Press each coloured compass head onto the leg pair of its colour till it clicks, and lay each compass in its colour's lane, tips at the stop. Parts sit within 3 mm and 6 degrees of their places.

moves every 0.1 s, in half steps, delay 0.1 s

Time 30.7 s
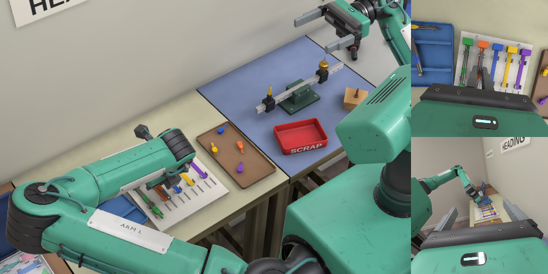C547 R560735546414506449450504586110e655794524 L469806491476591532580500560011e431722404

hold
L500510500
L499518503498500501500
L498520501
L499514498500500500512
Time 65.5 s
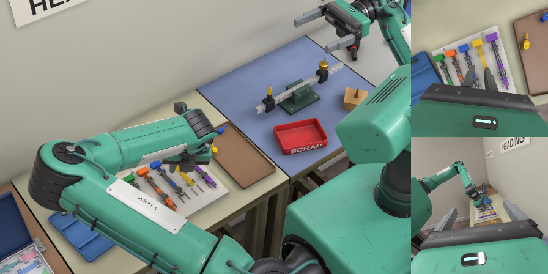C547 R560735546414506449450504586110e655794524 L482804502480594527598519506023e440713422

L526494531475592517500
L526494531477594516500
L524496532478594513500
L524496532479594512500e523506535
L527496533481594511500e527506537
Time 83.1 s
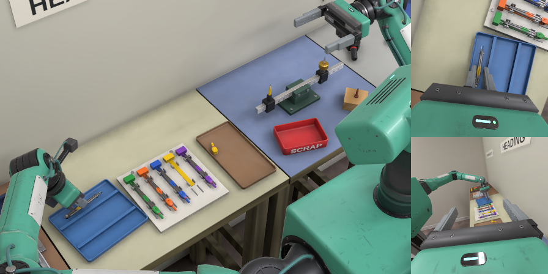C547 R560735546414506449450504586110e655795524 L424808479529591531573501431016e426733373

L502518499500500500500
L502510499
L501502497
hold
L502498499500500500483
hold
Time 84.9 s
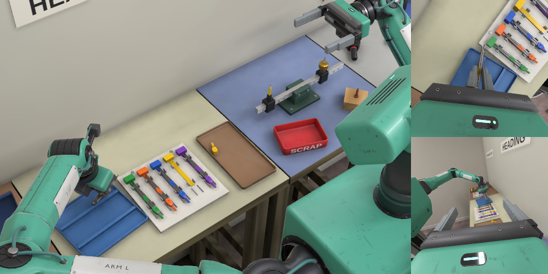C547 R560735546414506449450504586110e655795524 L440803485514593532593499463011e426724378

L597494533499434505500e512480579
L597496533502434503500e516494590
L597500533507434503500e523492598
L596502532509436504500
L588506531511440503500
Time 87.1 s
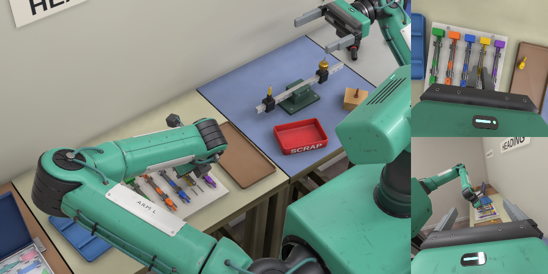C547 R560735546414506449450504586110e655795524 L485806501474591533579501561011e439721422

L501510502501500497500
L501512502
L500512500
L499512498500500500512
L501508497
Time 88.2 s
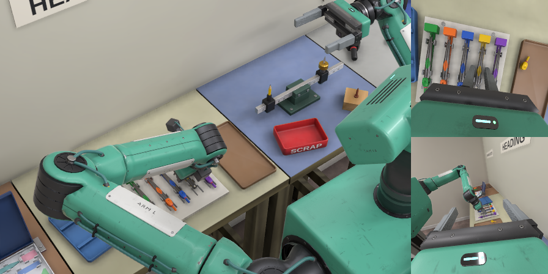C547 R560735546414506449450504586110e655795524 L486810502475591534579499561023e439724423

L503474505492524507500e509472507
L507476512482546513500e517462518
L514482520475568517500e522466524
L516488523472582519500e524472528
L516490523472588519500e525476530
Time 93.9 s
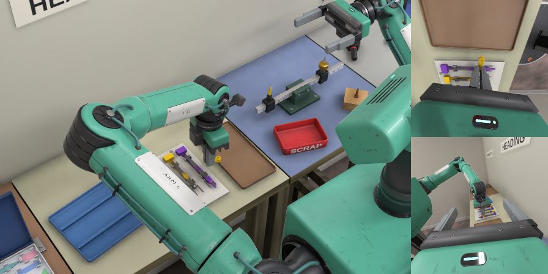C547 R560735546414506449450504586110e655795524 L501802504501600495557496418003e453709438

L496500454501402506500e497466479
L496502454503402505500
L496504454502404503500
L496506454502404503500
L497508455502404503500e493484481
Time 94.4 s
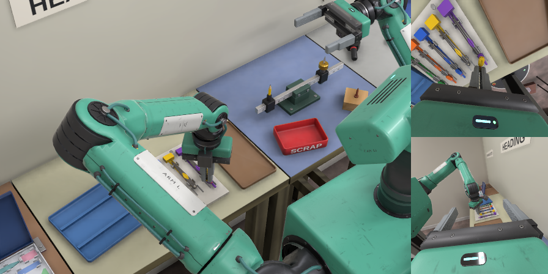C547 R560735546414506449450504586110e655795524 L500803492500600497600499496003e451700431

L497510460501414502500e484502481
L496514465501428502500e477520481
L497516476501450502500e476532487
L498514485503470501500e484526493
L500508493
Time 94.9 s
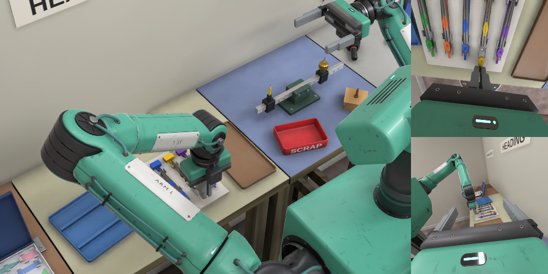C547 R560735546414506449450504586110e655795524 L499807484500600499581500558003e447701426

L501502497500498500500
hold
hold
L500506500501500502500
L500514504
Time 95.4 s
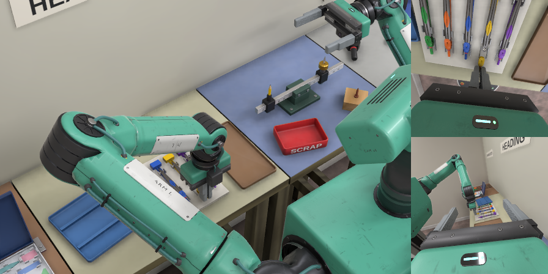C547 R560735546414506449450504586110e655795524 L499808484500600499580500560003e446703426

L500514504503502501500
L498508504
L495502503
L492500507
L490500511
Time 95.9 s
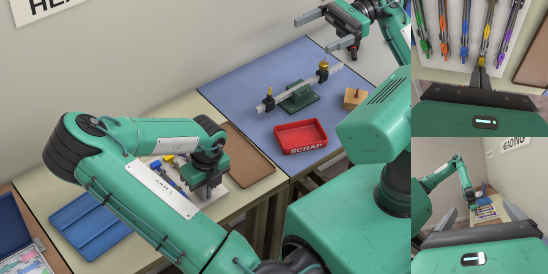C547 R560735546414506449450504586110e655795524 L498811485499600501580500560003e447704428

L488502514
L484502516
L485502518
L485502518
L488500514
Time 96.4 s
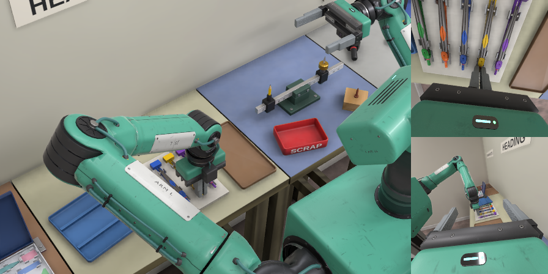C547 R560735546414506449450503586110e655795524 L496811489500600499580500560004e447706428

hold
L488502514
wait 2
L492502507
L497502499
L501502495
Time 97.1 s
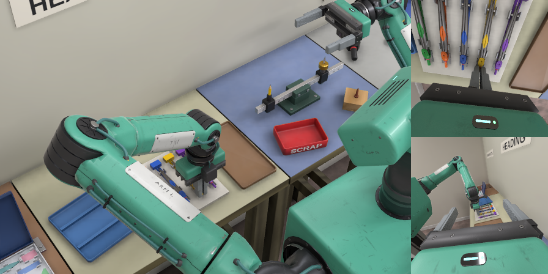C547 R560735546414506449450503586110e655795524 L496811489501600498580501560003e447706428

L504500491
L506500490
hold
hold
hold
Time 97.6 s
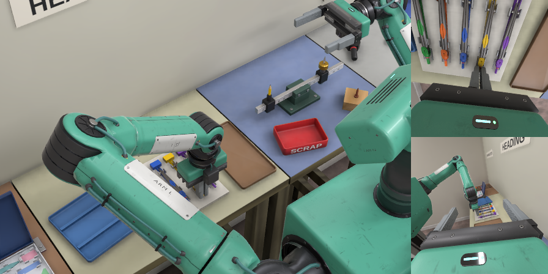C547 R560735546414506449450504586110e655795524 L497811488499600501580500560003e446705428

L498500501
L496500505
L496500505
L497500502500500500519
hold
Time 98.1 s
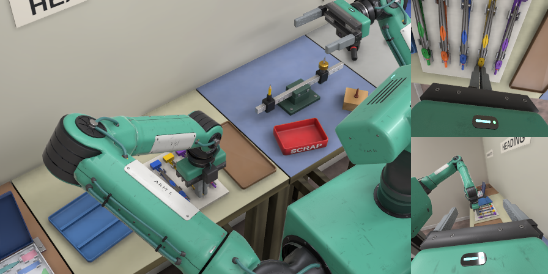C547 R560735546414506449450504586110e655795524 L496811489499600500580500560005e447706428

L499500498
hold
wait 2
L499484498
L501466497500500500537
L504438491e503464482
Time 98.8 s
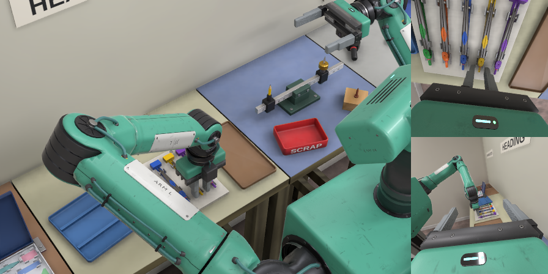C547 R560735546414506449450504586110e655795524 L496809489499600500580500560022e447705428

L509418483e504450472
L520418467
L529430455
L528456458
L521480469
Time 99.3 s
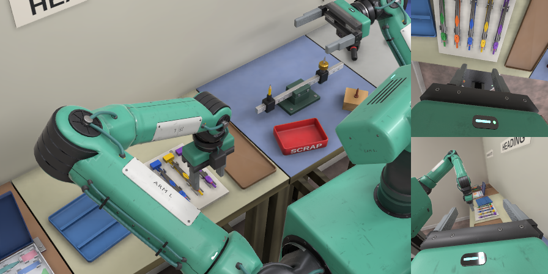C547 R560735546414506449450504586110e655795524 L501790482499600501580500560059e447693420

L510496482
hold
hold
hold
hold
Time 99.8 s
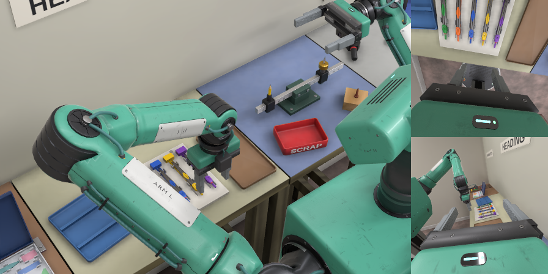C547 R560735546414506449450504586110e655795524 L503789479499600500580500560059e447691418

hold
hold
hold
hold
hold
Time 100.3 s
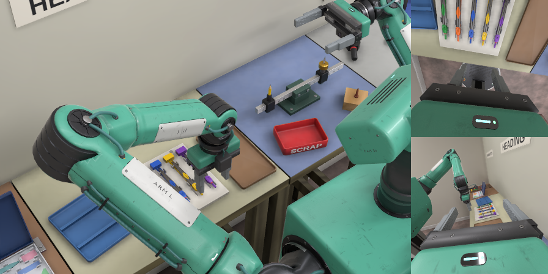C547 R560735546414506449450504586110e655795524 L503789479499600500580500560059e447691418

done
